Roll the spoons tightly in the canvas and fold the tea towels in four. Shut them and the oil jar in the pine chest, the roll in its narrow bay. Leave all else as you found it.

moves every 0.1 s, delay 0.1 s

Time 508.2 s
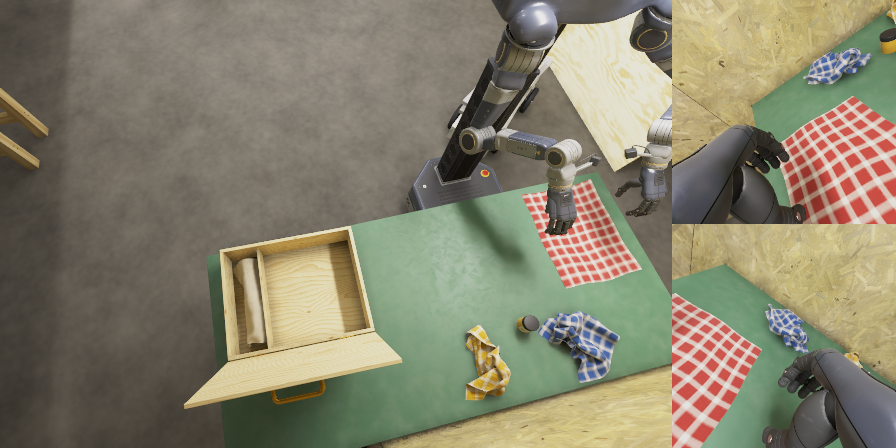C567 R674761362509600499524497403049t515515625i521579626m504580626r487579622l472581609e624758436 L736761376492600494476504597052t515487625i521420625m504420625r487419622l473417609e792723456

B500521500
B500515500
B500508500
hold
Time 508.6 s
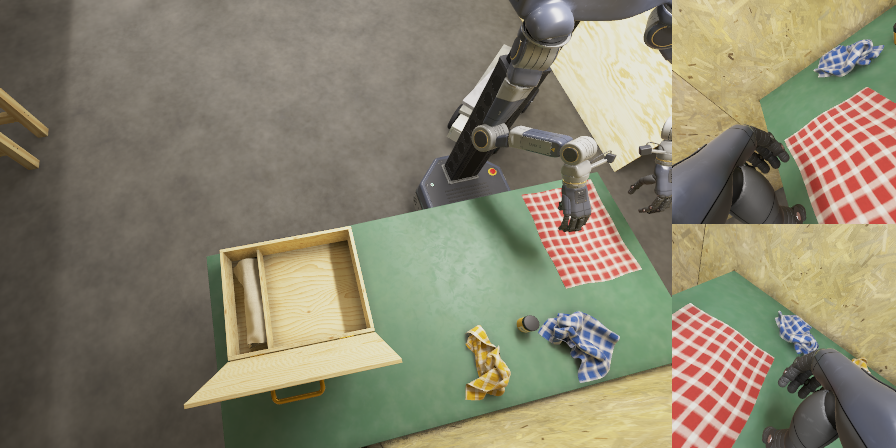C567 R684761364509600499524497403049t515515625i521579626m504580626r487579622l472581609e634758438 L746761379492600494476504597052t515487625i521420625m504420625r487419622l473417609e802723459

hold
R500507500 L498506499
R503515500 L499514498
R506523499 L500523497
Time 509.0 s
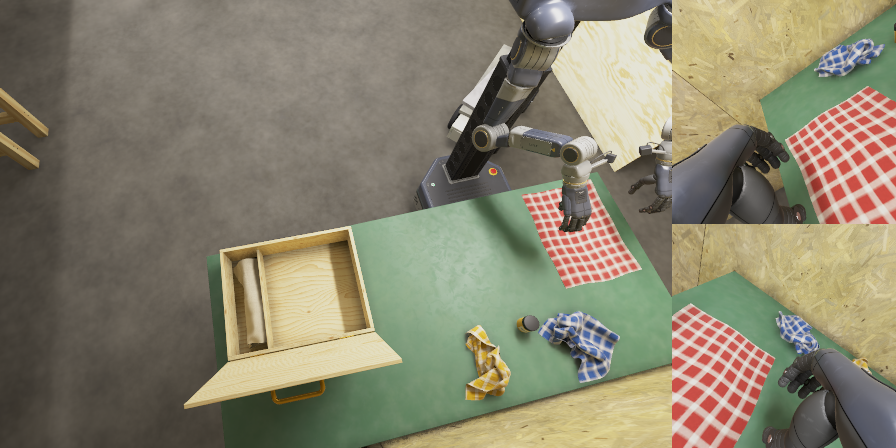C567 R684762364509600499523497403049t515515625i521579626m504580626r487579622l472581609e634758439 L745762378492600494477504597052t515487625i521420625m504420625r487419622l473417609e802724459

R508529498 L501529496501500500500
R508532498500499500500 L499532496e493510501
R507533498 L498532495500499500500e493509500
R506533498500500500500 L498533495500499500500
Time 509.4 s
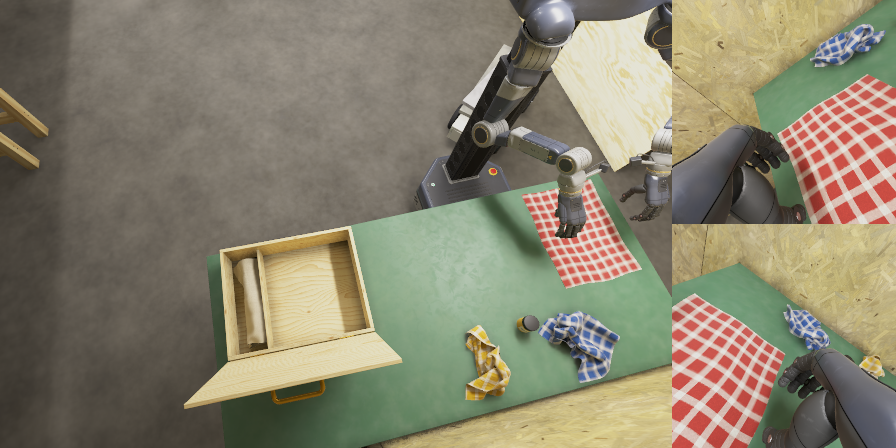C567 R687774363509600500524498403049t515515625i521579626m504580626r487579622l472581609e635759445 L745774376492600496477502597052t515487625i521420625m504420625r487419622l473417609e799728460

R505533499 L498533496
R505533500500500500500 L499532498
R504531500 L499531499500500500500e492509500
R502525500 L499526499
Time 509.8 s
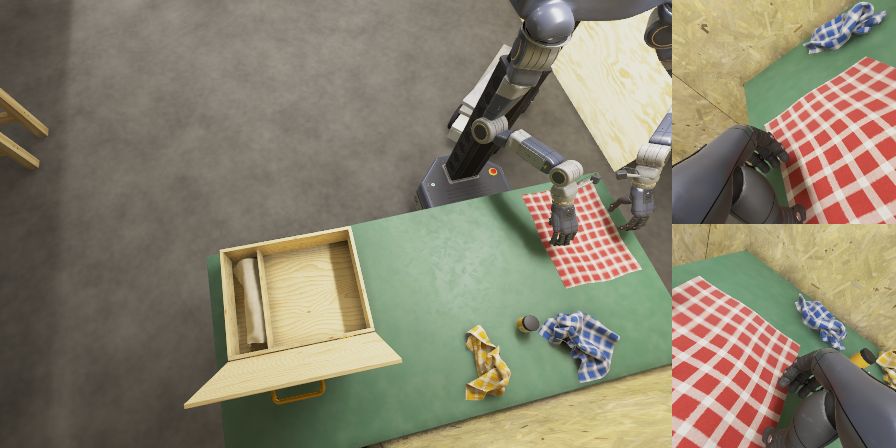C567 R690789362509600500524498403049t515515625i521579626m504580626r487579622l472581609e636760449 L745789374492600496476502597052t515487625i521420625m504420625r487419622l473417609e796733461

R501518500 L498518500
R500509501 L499509501
hold
R499500501
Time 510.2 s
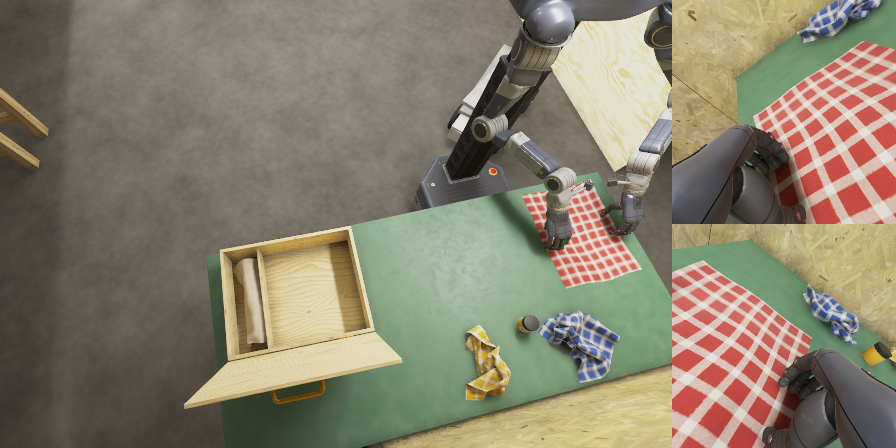C567 R691797362509600500524498403049t515515625i521579626m504580626r487579622l472581609e636760451 L744797374492600496476502597052t515487625i521420625m504420625r487419622l473417609e793736462

hold
hold
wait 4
R500500501 L500500501
R500502501 L500501501
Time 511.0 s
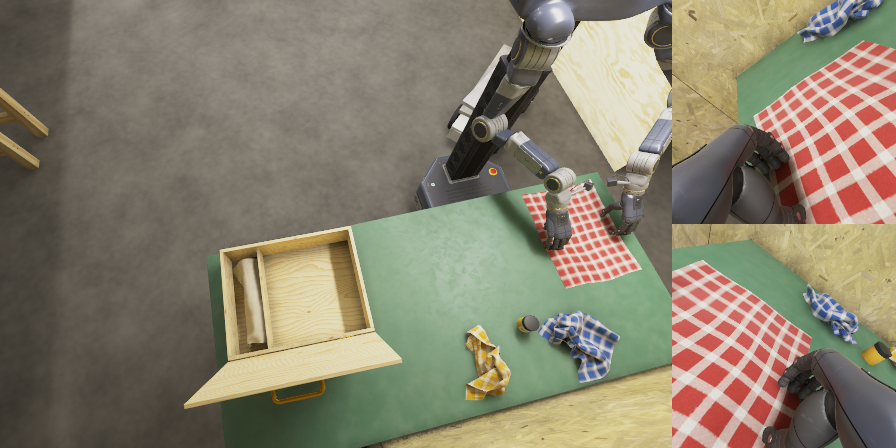C567 R691797362509600500524498403049t515515625i521579626m504580626r487579622l472581609e636760451 L745797374492600496476502597052t515487625i521420625m504420625r487419622l473417609e793736462

R500503501 L500502501
R500503501 L499501501
R500504501 L499501501
hold
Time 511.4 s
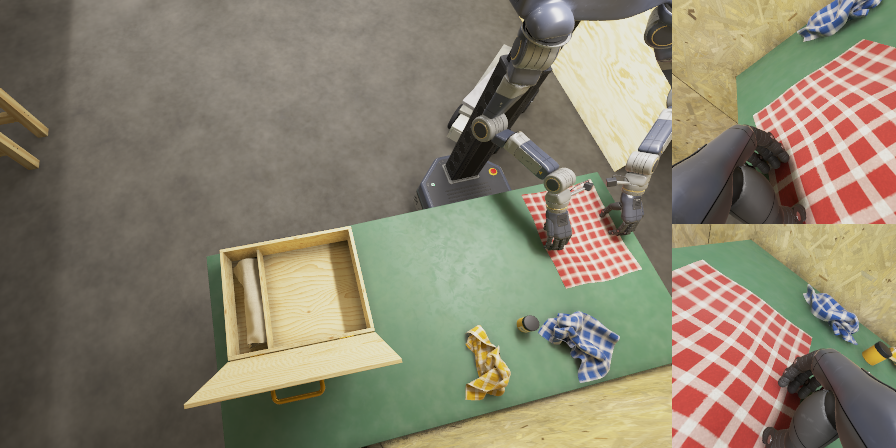C567 R691798361509600500524498403049t515514624i521579626m504579625r487579622l472581609e636760451 L744798374492600496476502597052t515487625i521420625m504420625r487419622l473417609e793736462

hold
L499502500
hold
R499503502m500501500
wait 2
R500503501t500501500i500499500r500497500l500497500 Lt501497500i500503500m500502500r500503500l500503500
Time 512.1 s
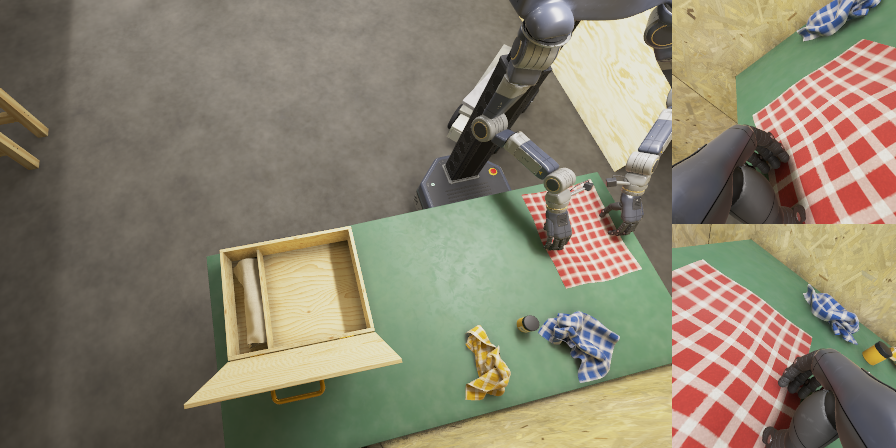C567 R691798362509600500524498403049t515515624i521579626m504580625r487579622l472581609e636760451 L744798374492600496476502597052t514487624i521420625m504420625r487419622l473417609e793736461

Rt500507500i500496500m500498500r500494500l500494500 Lt501489499i500505500r500506500l500506500
Rt501513498i500493499m500497499 L500501501t502478496i500511499m500506499
Rt501517497i500491498m500495499 Lt502471493i500514497m500508498r500505500l500505500
Rt501515498i500493499m500495500r500497500l500497500 Lt501481496i500511498m500508499r500506500l500505500
Rt500506500r500496500l500496500 L499501500t499515503i500493501m500499501r500499500l500498500
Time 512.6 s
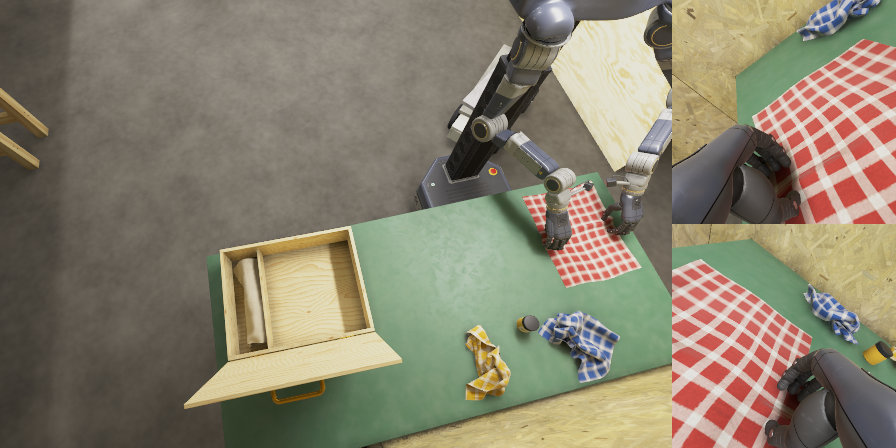C567 R691798361509600500524498403031t516527622i521570624m504576624r487574622l472576609e636760451 L745798374492600496476502597019t516463620i521433624m504427624r487426622l473424609e793736462

R499499501t500499501m500497501r500495500l500495500 L499499501m500496502r500497500
Rt499499500i500498500m500496500r500495500l500495500 Lm500494503r500495500
Ri500498500m500496500r500496500l500496500 L500500501t500509501m500495501
Rt500502500i500498500r500497500l500497500 Lt500505500m499496501r500499500
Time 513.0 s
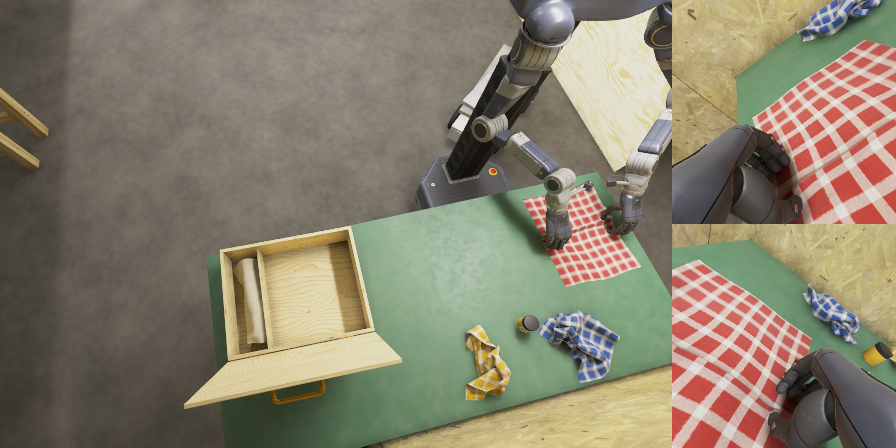C567 R691798361509600500524498403025t516530623i521567624m504572625r487568622l472570609e636760451 L744798374492600496476502597041t515480624i521424625m504425625r487424622l473422609e793736462

Ri500498500m500498500 Lt500504500
R500500501m500498500r500498500l500498500
Rr500498500l500498500
Rt500498500r500498500l500498500 Lt500501501
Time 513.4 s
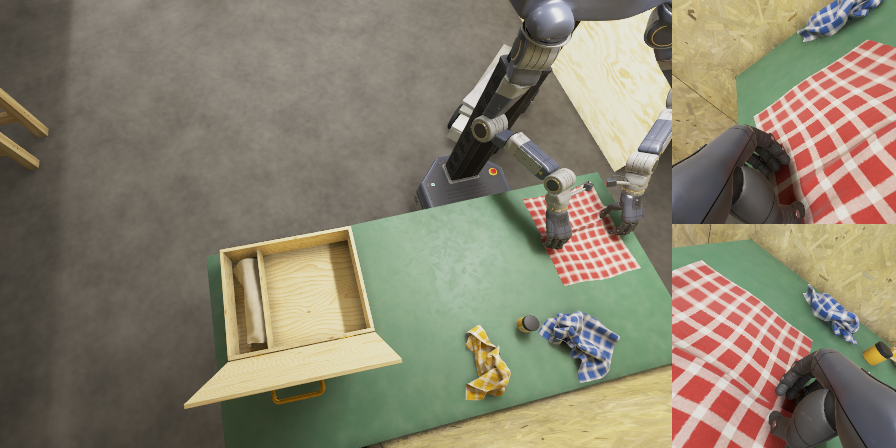C567 R691798361509600500524498403020t516531623i521565624m504569624r487564622l472566609e636760451 L744798374492600496476502597046t515484624i521424625m504423626r487423622l473422609e793736462

Rt500498501r500498500l500498500
Rt500497501i500501501 Lm500499500
R500501501t500497501m500500501r500501500l500501500 Lt499500500
R500502501t500496501i500503501r500505500l500505500 L500502501t499499500
R500503501t500494501i500504500m500501501r500507500l500507500 Lm501500500
R500504501r500506500
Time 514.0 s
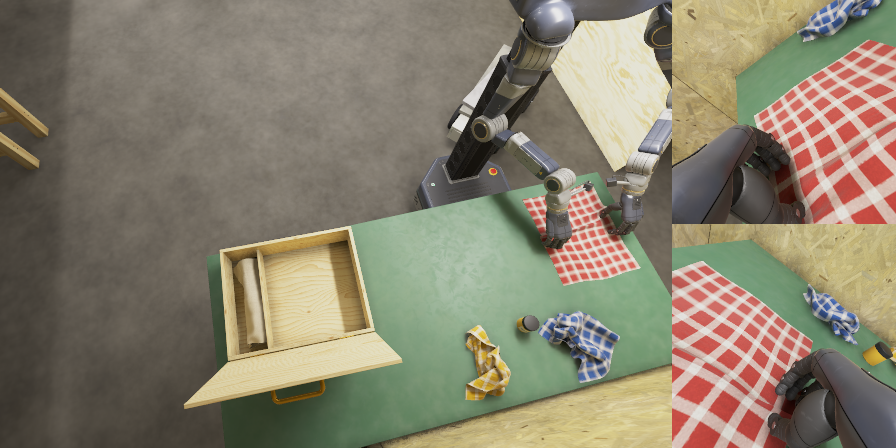C567 R691798361509600500524498403023t516529624i521566625m504568625r487565622l472567609e636760451 L744798374492600496476502597046t515484625i521424625m504422625r487423622l473422609e793736462

Rt499493501m500502501 Lm501501500
Rt499493501m500503501
Rt499492501 Lt499499499
Rt499492501m500504501 Lm500501500
Rt499492501 Lm499501500
R499503502t499492501
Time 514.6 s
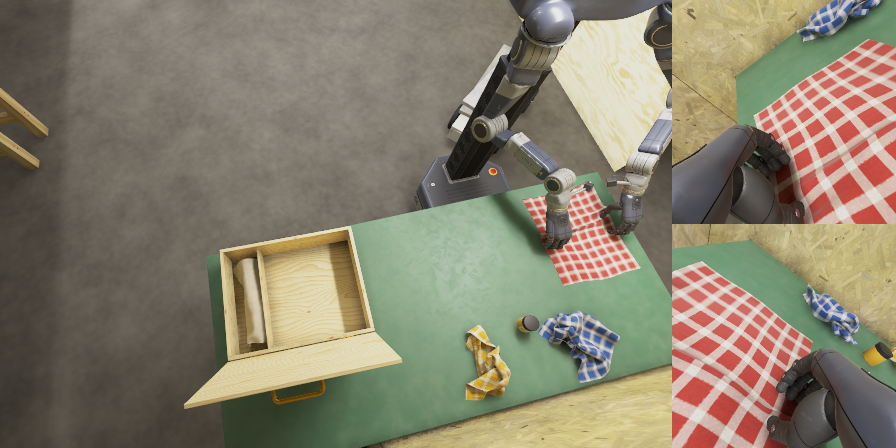C567 R691798361509600500524497403028t515526624i521570625m504569625r487571622l472572609e636760450 L744798374492600496476502597045t515483624i521424625m505423625r487423622l473422609e793736462

Lt500499500m499501500
Rm499503501
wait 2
Rt500497501r500498500l501499500
Rt500505500i500498500m500499500r500495500l501495500 L500502500t500498501
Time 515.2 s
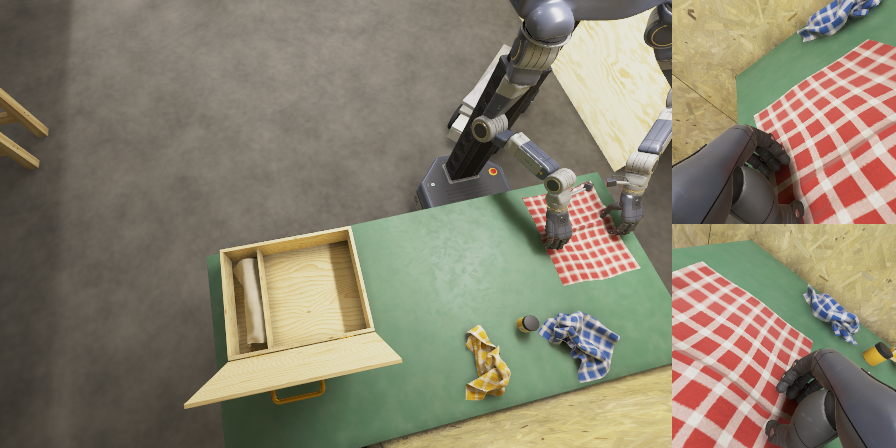C567 R691798361509600500524498403033t515522624i521570625m503571625r487571622l472572609e636760450 L744798374492600496476502597044t515483624i521424625m504424625r487423622l473422609e793736462

Rt501511498i500495499m501497499
Rt501513497i500494499m501496499r500496500l500496500 L500502501
Rt501508498r500497500l500498500
Rt500501500i500499500l500498500
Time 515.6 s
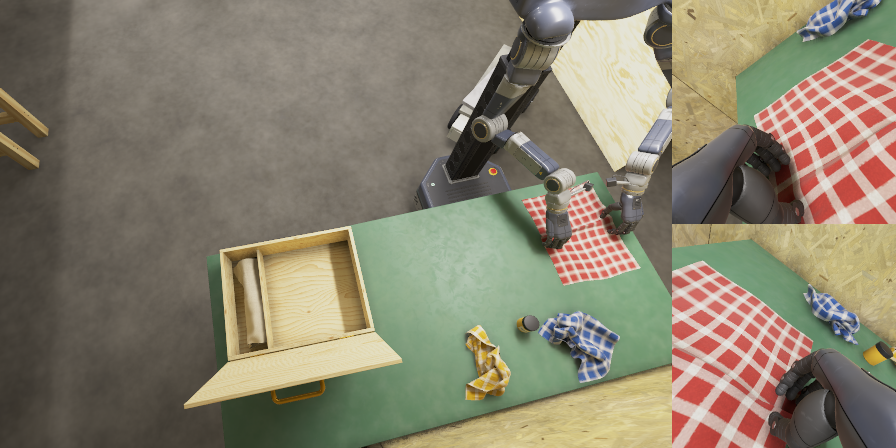C567 R691798361509600500524498403017t516533622i521564624m504568624r487565622l473567609e636760451 L744798374492600496476502597044t515482625i521424625m504424625r487423622l473422609e793736462

Rt499497501m500499501r500498500l500498500 L500502500
R500503502t499496501 L500501501
Rr500498500l500498500 Lm501500500
Rt500497501i500501501
R499504502t500496501
hold
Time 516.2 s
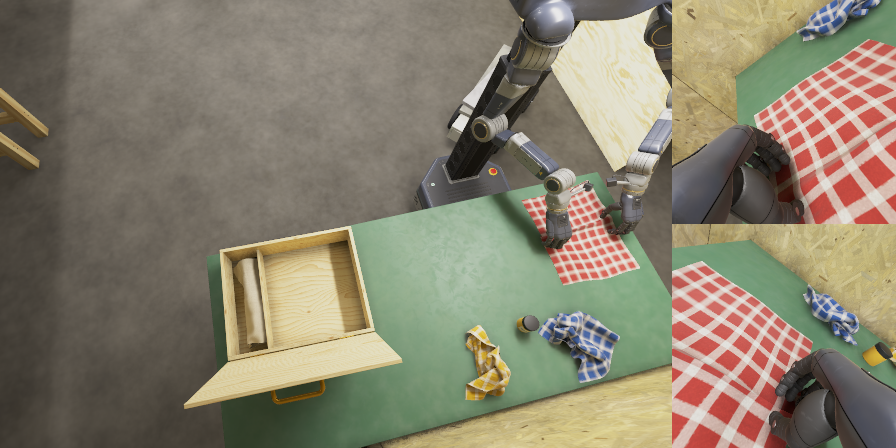C567 R691798361509600499524497403020t516531623i521565625m504566624r487561622l473564609e636760451 L744798374492600496476502597043t515482624i521424625m505424625r487423622l473422609e793736462

Rr500499500 L500502500t501499499
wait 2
L500501500m499500500
R500503502
hold
Lt500500501m500499500
R499504502
Lm500499501
L500502501
hold
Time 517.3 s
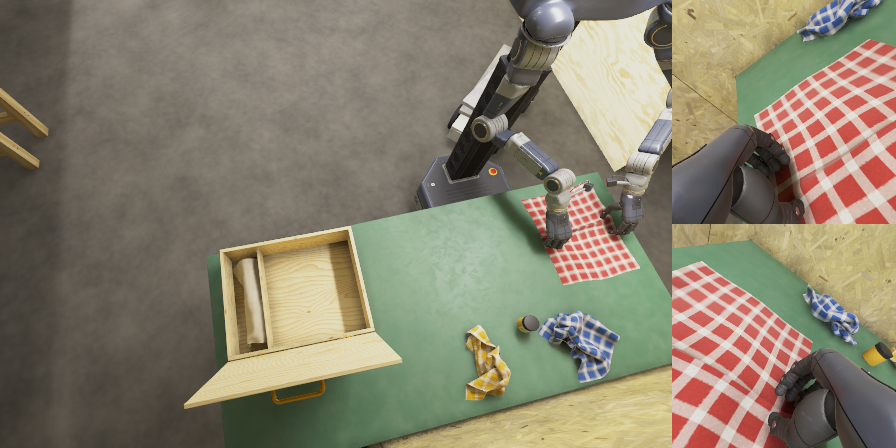C567 R691798361509600499524497403021t516530623i521565625m504566624r487561622l473564609e636760451 L745798374492600496476502597043t515482625i521424625m504424626r487423622l473422609e793736462

R499503502 Lt499501500
hold
L500501500
Lt499502499m500500499
hold
R500504502 L500502501
hold
R499503502
Lm500500501
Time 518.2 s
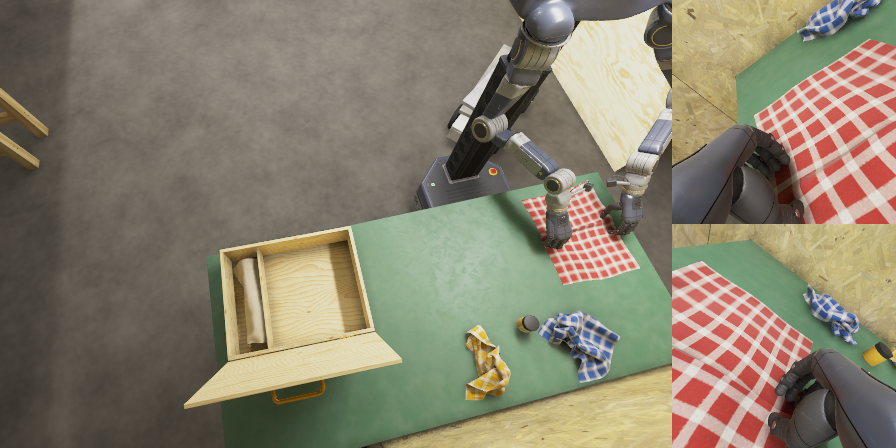C567 R691798361509600499524497403021t516530623i521565625m504566624r487561622l473564609e636760451 L745798374492600496476502597044t515482624i521424625m504424625r487423622l473422609e793736462

Lt499501501
hold
hold
hold
hold
R500504502 L500501501
hold
R500503502 Lm500499500
hold
hold
hold
hold
Lt499502500
hold
hold
hold
L499502501
hold
L500501501
Lm500500501
hold
Lt499502501
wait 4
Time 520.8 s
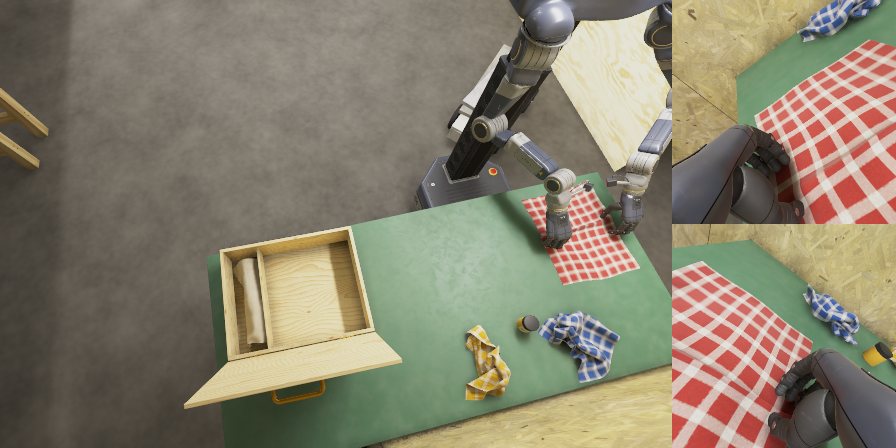C567 R691798361509600499524497403021t516530623i521565625m504566624r487561622l473564609e636760450 L745798374492600496476502597044t515482625i521424625m504424626r487423622l473422609e793736462

Lm500499500
hold
Lt500502499
L500501501
Lm500500499
Lt500501500
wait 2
L500501500t500500501
hold
R499503502 Lt500499500
hold
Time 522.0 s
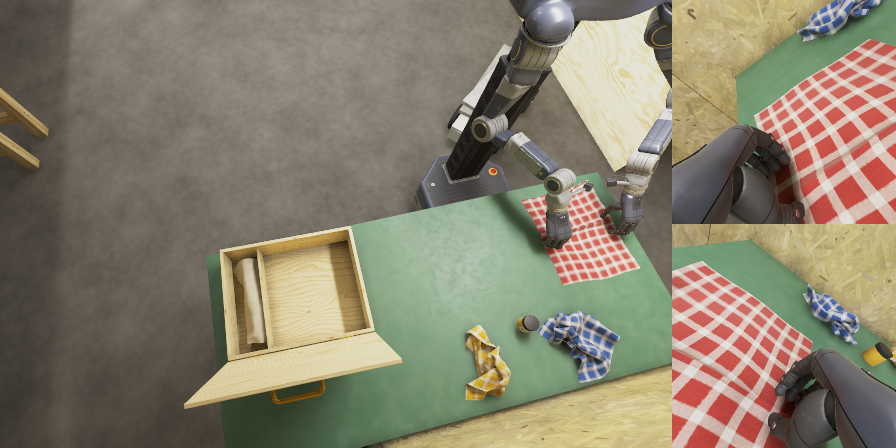C567 R691798361509600499524497403021t516530623i521565625m504566624r487561622l473564609e636760451 L745798374492600496476502597045t515483625i521424625m504424625r487423622l473422609e793736462

hold
hold
Lt500498500
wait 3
R500504502
L499500501t500498500
R500503502
L500501500
Lt501498500
hold
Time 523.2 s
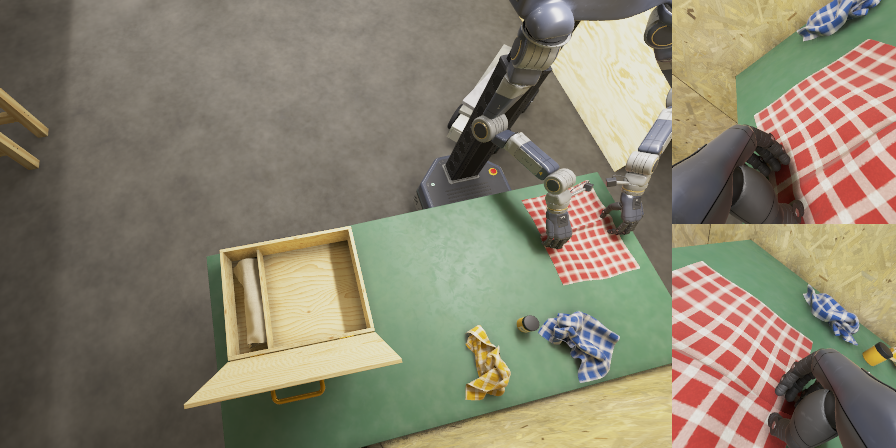C567 R691798361509600499524497403021t516530623i521565625m504566624r487561622l473564609e636760451 L745798374492600496476502597044t515482625i521424625m504424625r487423622l473422609e793736462

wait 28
Lt500499500
hold
hold
hold
hold
hold
hold
hold
hold
hold
hold
hold
hold
hold
hold
hold
hold
hold
hold
Lt500499501
hold
hold
Lt500499500
hold
hold
Lt500494499i500503500m500502500r500504500l500503500
Rt499497501i500501500r500502500l500501500 Lt500493499i500505500m500504500r500505500l500505500
Rt499496501i500502500m500501501r500505500l500504500 Lr500505500l500505500
Ri500503500m500502501r500507500l500507500 Li500504500m500504501r500504500l500504500
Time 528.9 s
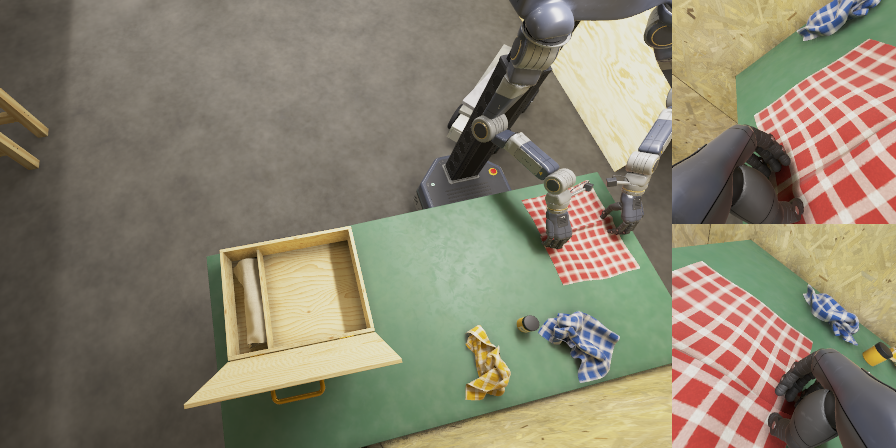C567 R691798361509600499524497403021t516530623i521566625m504566624r487561622l473564609e636760450 L745798374492600496476502597039t515479624i521426625m504426625r487426622l473424609e793736462

Rt500495501r500506500 Li500503500m500504500r500503500
Rt499494501m500503501 Lt500496500m500501500r500504500l500504500
Lt501485497i500507499m500503499r500504500l500504500
Rt499493501m499503501 Lt502475493i500513497m500505499r500504500l500504500
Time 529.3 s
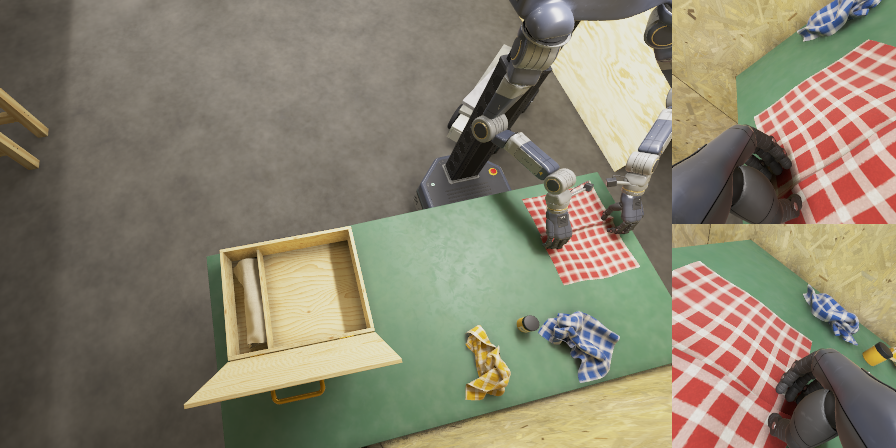C567 R691798361509600500524497403023t515529623i521568625m504566624r487568622l473570609e636760450 L745798374492600496476502597031t515476624i521431625m504430625r487431622l472428609e793736462

R499503502t500495501r500498500l500498500 Lt502475491i499514496m500507498r500503500l500503500
Rt500503500i500496499m500500501r500494500l500494500 L499501500t501485495m500507499r500504500l500504500
Rt501511498i500493499m500498500 L499501501t500499501i500502500m500504500r500504500l500504500
Rt502518495i500490497m500496499 L499501501t500506503i500499501m500501501r500504500l500504500
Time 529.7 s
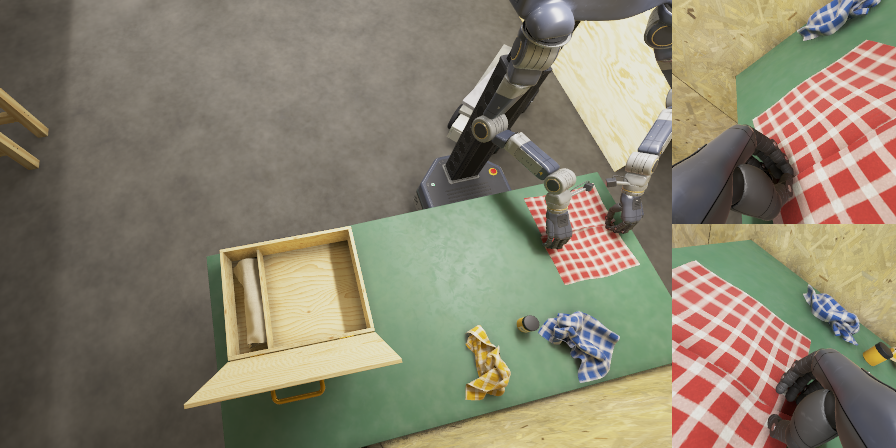C567 R691798361509600500524498403024t515528624i521568625m504567625r487567622l472568609e636760451 L745798374492600496476502597000t516452618i520442622m504436623r487435622l472433609e793737462

Rt501514496m500496499r500498500l500498500 Lt500508503m500500501r500504500l500504500
Rt500504499i500497499r500498500l500498500 Lt499508503i500499501
Rt499496502i500501501m500499501r500498500l500498500 Lt499507503i500498502l500502500
R500503502t499493502i500502501m500500501r500498500l500498500 Lt499506502m500498501
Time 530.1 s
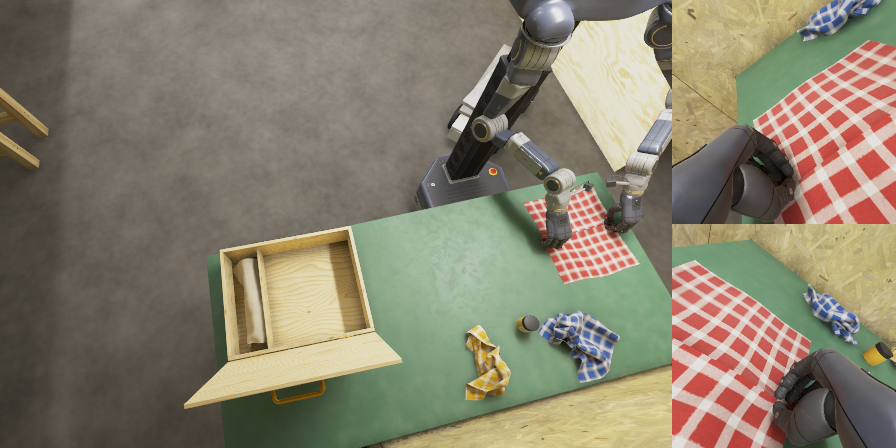C567 R691798361509600499524497403004t517542621i521559623m504563624r487562622l472563609e636760451 L745798374492600496476502597006t516460622i520441624m504438623r487441622l472438609e793737462

Rt499494502i500502501 L499502501r500501500
Rt499495502i500502501r501500500l500501500 Lt500506501i501498500r500499500l500499500
Rt499494502i500503501m500501501r500503500l500503500 L499501501t499508502i501496500m500498501r500496500l500496500
Rt499492502i500504501m500502502r500505500l500505500 Lt499510503i501494501m500497502r500493500l500494500
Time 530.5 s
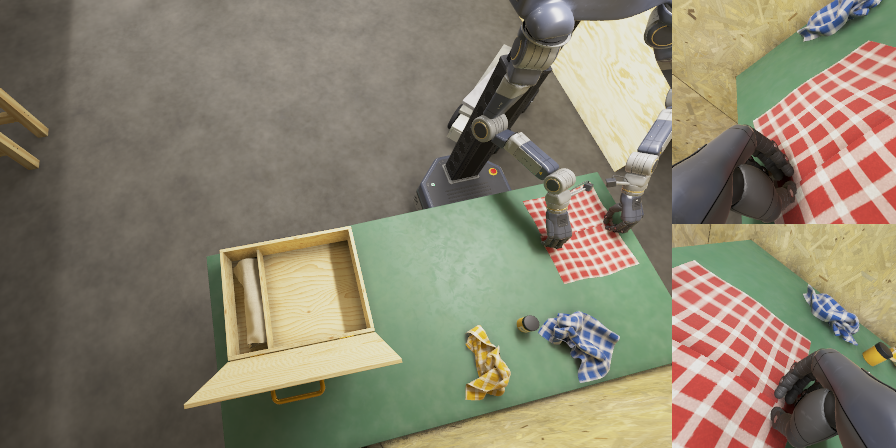C567 R691798361509600499524497403011t516536623i521561624m504563624r487560622l472562609e636760451 L745798374492600496476502597008t516461622i520441625m504438624r487441622l472439609e793737462

Rt499493502i500501501m500500502r500503500l500503500 Lt499508503i500497501m500499502r500496500l500496500
Rt499493502 L499502501t500509503
Rt500497501i500497500m500499501r500498500l500498500 Lt500506502i500502500m500501501r500502500l500502500
R499504502t501506499i500496499m500499500r500494500l500494500 L500502502t500499500i500504499r500507500l500506500
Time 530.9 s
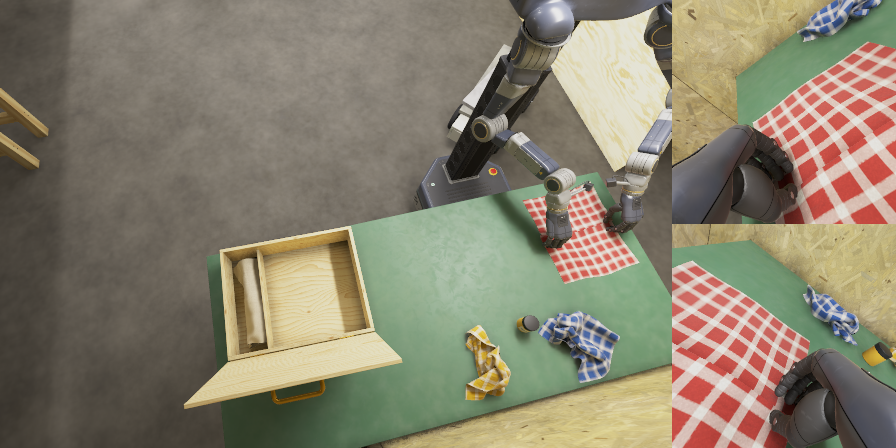C567 R691798361509600499524497403015t515533624i521564626m504563625r488564622l472566609e636760451 L745798374492600496476502597012t515464623i521436626m504438625r487436622l472434609e793737462

Rt502516495i499492497m500497499 Lt501493498i500507498m500501500l500506500
R499503502t502518494i499492497m500496499 Ll501505500
Rt501510497i500496499r500498500l501498500 Lt500497500i500502500
Rt500503499i500498500m500499500 L499501501t500502501i500499501r500501500
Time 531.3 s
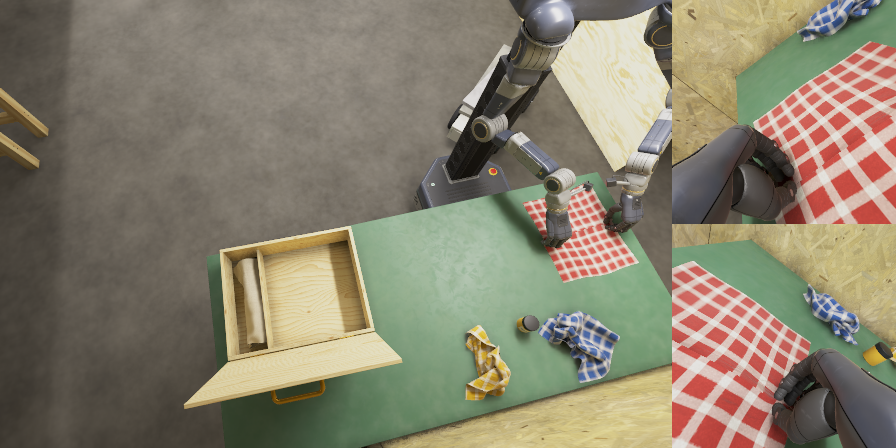C567 R691798361509600500524497403001t516542621i520558624m504560624r488559622l472561609e636760451 L745798374492600496476502597004t516459622i521442624m504439624r487442622l472440609e793737462

Rt499500500i500499500r500499500l500499500 Li500498501m500499501l500501500
Rt499498501i500500501m500500501r500499500l500499500 Lt499503501m500500501r500502500l500501500
Rt499497502i500501501r500499500l500499500 Lt499503501
Rt499496502m500501501r500499500l500499500 Ll500501500
Rm500500501r500498500l500498500 Lt500503501
Rr500498500
hold
Rt501508497i500495498m500498499l500499500 Lt501493498i500505499m500502500
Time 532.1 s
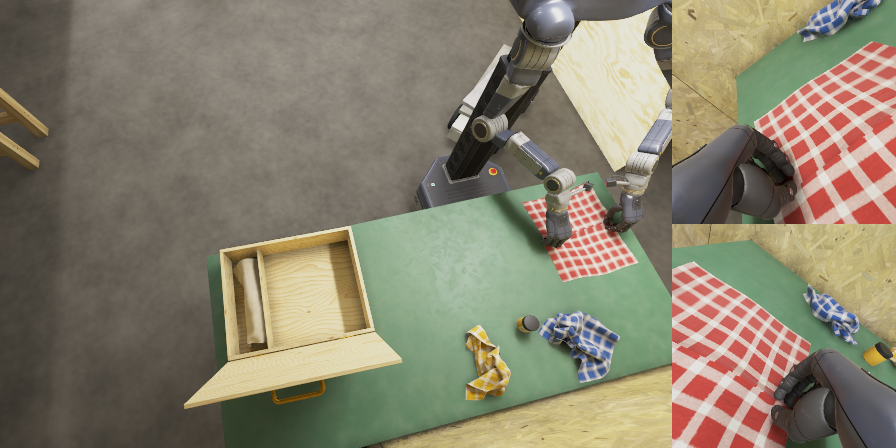C567 R691798361509600499524497403005t515539623i521559625m504559624r488555622l472557609e636760451 L745798374492600496476502597006t516461623i521441625m504440625r487445622l473442609e793737462

Rt502520492i500489496m500494498 Lt502482492i499511496m500505498
Rt504529485i499484493m500492497 Lt504471485i499516493m500508496r500501500l500501500
Lt503476487i499514494m500507497
Ri499485494m501494498r500499500
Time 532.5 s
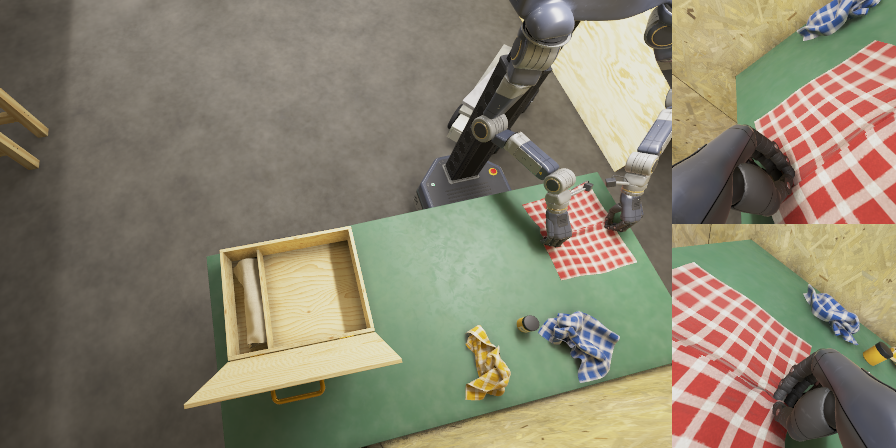C567 R691798361509600500524498403000t515544622i520557624m504556623r488555622l472557609e636760451 L744798374492600496476502597000t515450619i521444624m504445622r487445621l472443609e793737462

Rt504526486i500484494m501494498l500499500 Lt500509505i500501501m500499503r500505500l500505500
R499500501r500499500 Lt500508505i500502501m500500503l500505500
Rm500493497r500499500 Li500503500m500501502r500505500l500505500
R500500500t504526486i500483493l500499500 Lt500500502i500505500m500503501r500504500l500504500
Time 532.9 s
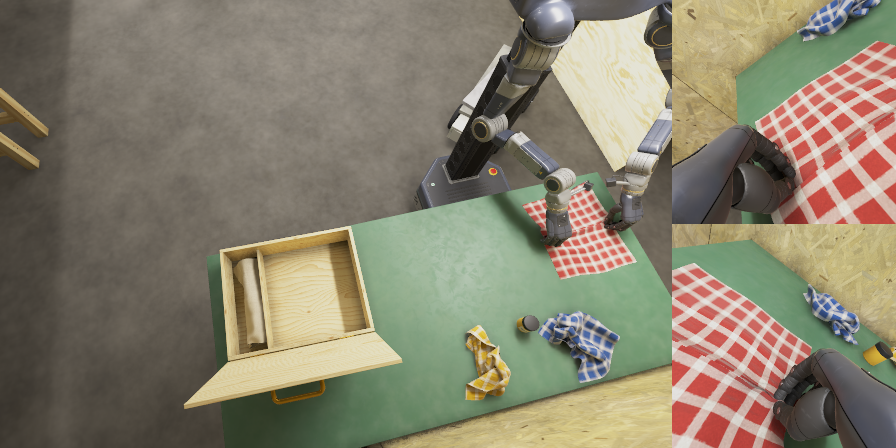C567 R691798361509600500524498403000t515544622i520557625m504556624r488554622l472556609e636760451 L745798374492600496476502597000t515457624i521445625m504447624r487450622l472448609e793737462

Rr500499500 Lt500498501i500505500m500503501
Rt504526486i499483493 Lt500497501i500505500m500503501
Rm501493497 Lt500496499i499507498m500504500
Rl500499500 Lt501495499i499505498m500501500
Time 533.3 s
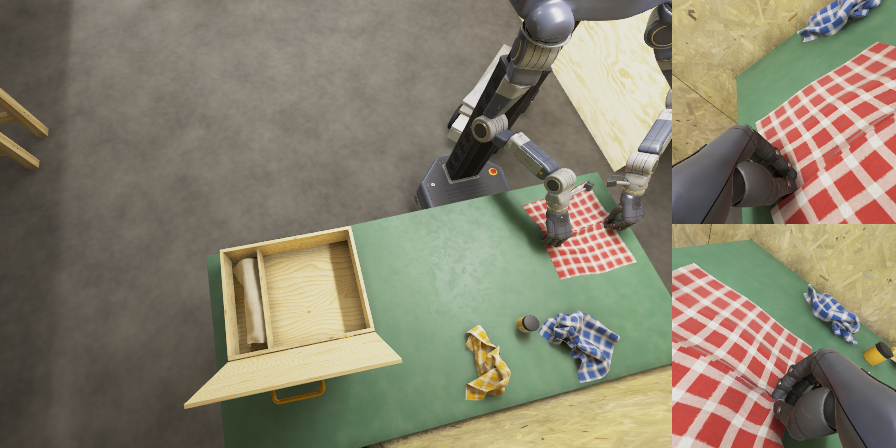C567 R691798361509600500524498403000t515545622i522557625m504555624r488553622l472555609e636760451 L745798374492600496476502597000t515456625i522447626m504450625r487453622l472451609e793737462

R499498501t504526486 L499499502t502481493i498514495m500506498
R499494501 L500495502t504469486i498520492m501508496
R499489500r500499500 L500490501t505463480i497524489m501510494
R500486500m500492497 L500486500m501510495
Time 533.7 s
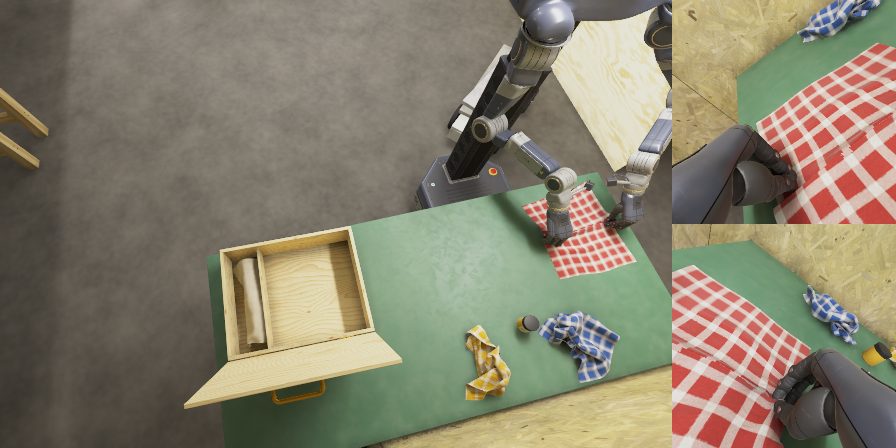C567 R691797361509600500524498403000t515545622i522557625m505556624r488553622l472554609e636760451 L745797374492600496476502597000t514454625i521449626m505451625r487453622l472451609e793736462

R500485501i498482493 L499485500t506464481
R499485501 L499485501m500510495
R499485501 L499485501t501504500i499500500m499499500r500496500l500496500
R500486501t504526485m500491496r500499500l500499500 L500486501
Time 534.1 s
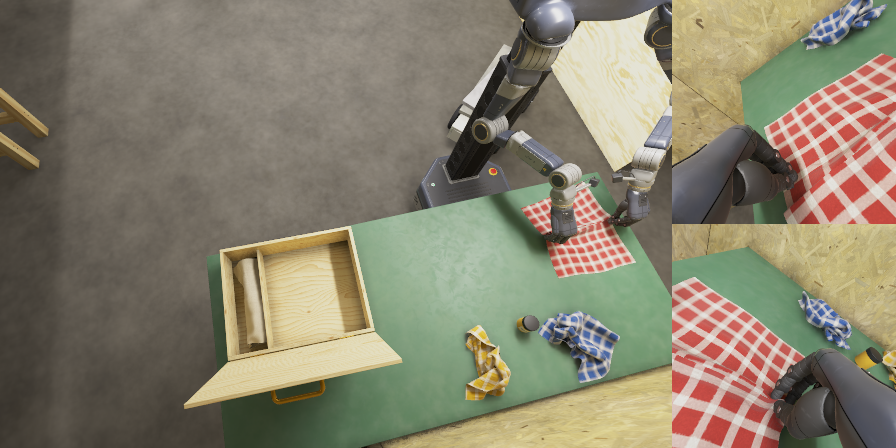C567 R691790361509600500524498403000t516545622i524556625m504556624r488552622l472554609e636760449 L744790374492600496476502597000t514453624i522449626m505451626r487453622l472451609e794735461

R500488501 L499488501r500497500e504494496
R500491501 L499491501t500497499i499503499
Rt504527486 Lt500493497i499505498m499500499
Lt500497499i500503499m499500500
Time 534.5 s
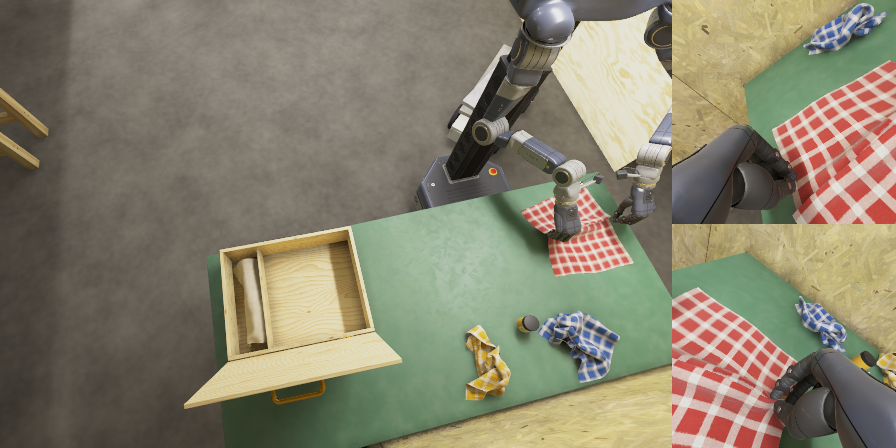C567 R691786361509600500524498403000t516546622i525556625m503555624r488551622l472553609e636760447 L744786374492600496476502597000t514456624i521448626m504450625r487449622l472447609e796733460

Lt500499499i500502499
Ri495482492 Lt501498499i500503499
hold
Rt504526485 Lm501500500
Rr500499500l501499500
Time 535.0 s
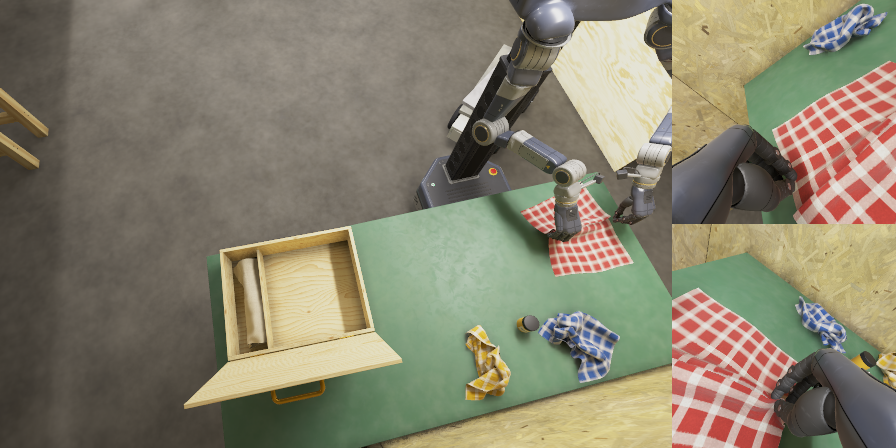C567 R691786361509600500524498403000t515547622i523557625m503555625r488551622l472553609e636760447 L744786374492600496476502597000t514457624i522448626m503451625r487449622l472447609e796733460

Rm502491496
R499499501 Lt500497499
hold
L500499501
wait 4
Li500502499
hold
hold
hold
L498500502500499500500
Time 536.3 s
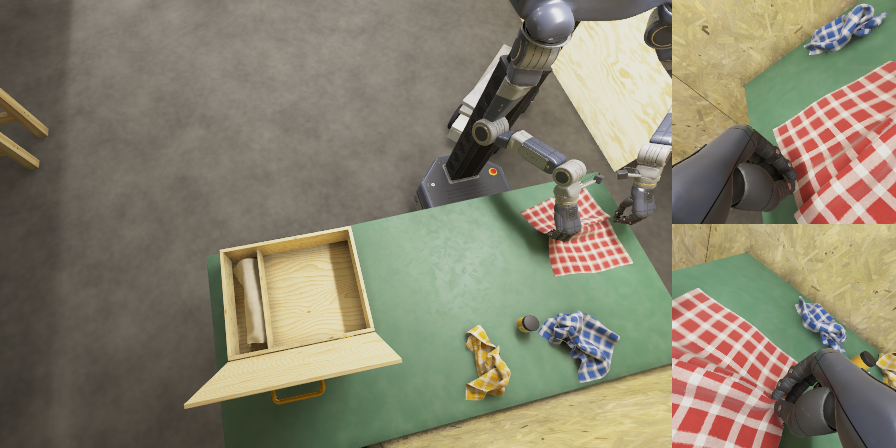C567 R691786361509600500524498403000t515547622i523557625m504555625r488550622l473552609e636760447 L745786374492600496476502597000t515457624i522448626m504450625r487449622l472447609e796733460

L497501503499498500500t500499499i500501500m500499500r500499500
L497501504t500508500i500494500m500492500r500492500l500493500
L497501504500498500500t500506500i500496500m500495500r500495500l500495500
L497501504500498500500t500514500i500488500m500487500r500491500l501492500
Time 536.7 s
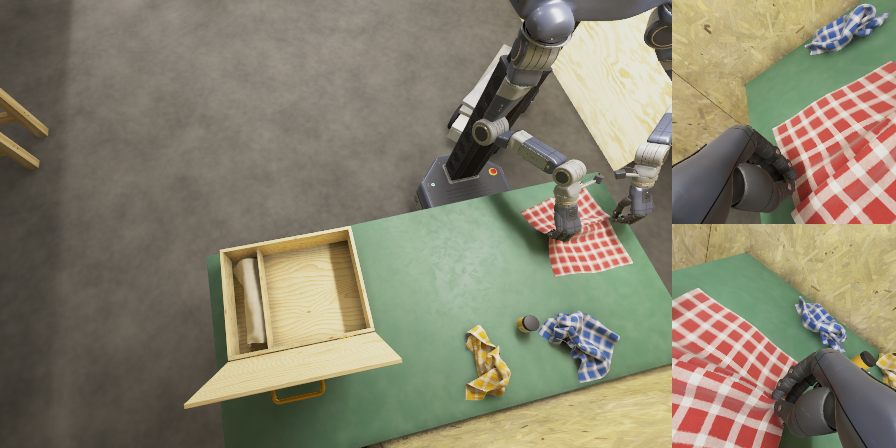C567 R691786361509600500524498403000t515547622i523557625m504555625r488550622l473552609e636760447 L744786375492600495474503597000t515458623i522447626m504449625r487447622l472446609e795734461

L496501504499498500500t500505500i499495500m500496500r500496500
L497502504499498499500t500511501i499489500m500489500r500490500l500490500
L497502503t500504501i499497500m500496500r500495500l500494500
L497502503500499500500t500511500i500489499m500489500r500489500l500490500
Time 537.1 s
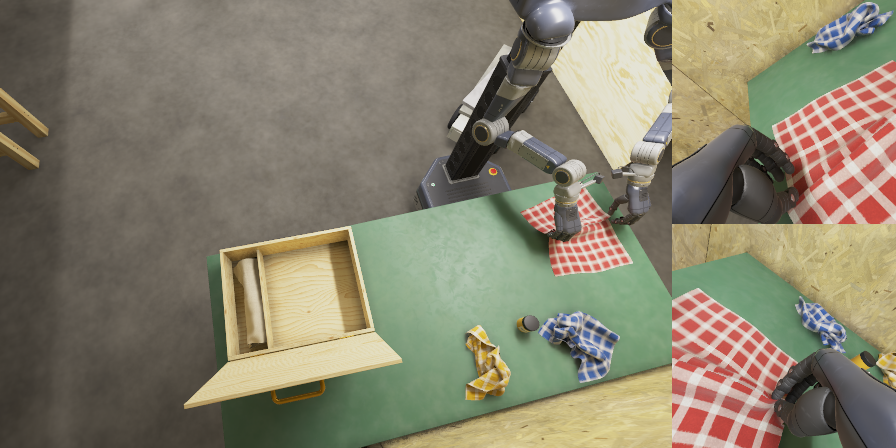C567 R691786361509600500524498403000t515547622i523557625m504555625r488550622l473552609e636760447 L742787376493600494471504596020t514470624i521435626m504436625r487437622l472435610e793736462

L498503503500498500500t501502500i500499499m500497500r500497500l500497500
L498504503t501509500i500491500m500491500r500490500l500490500
L498503503500499500500t500503500i500498500m500497500r500497500l500496500
L499503503500499500500t500510500i500490500m500490500r500489500l500489500
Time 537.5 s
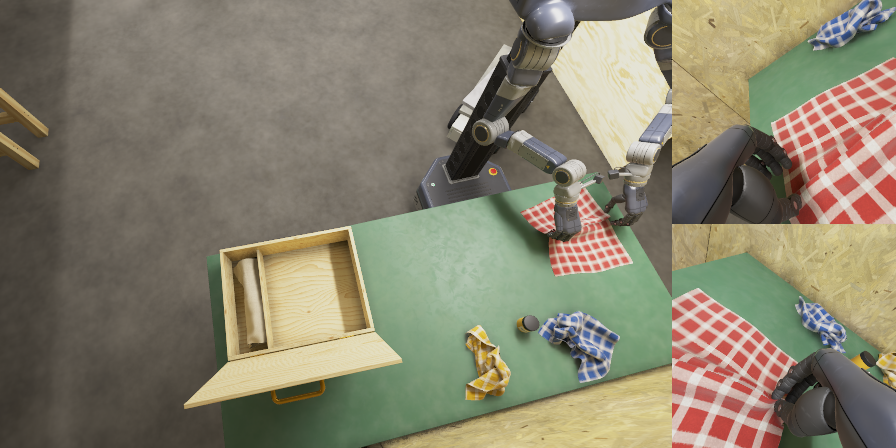C567 R691786361509600500524498403000t515547622i523557625m504555625r488550622l473552609e636760447 L742789377493600494469504595035t515478624i521428625m504428625r487428622l472426610e792737462

L498503503500499500500t500502500i500498500m500498500r500498500l500498500
L498505502500499500500t500507500i500493500m500493500r500493500l500494499
L499506501m500496500
L499507501
